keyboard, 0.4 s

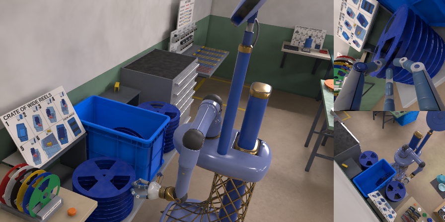R -61 1094 1183, -91 20 36, 18 98 -8, 19, tips 0 -18 147, 16 9 146, -15 9 147. Base. Camera 1293, 5 47 88, 100 -10 0

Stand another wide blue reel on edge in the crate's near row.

> a19 f1 w7 x15 thumb 0 6 0 index -5 -2 0 middle 6 -3 0
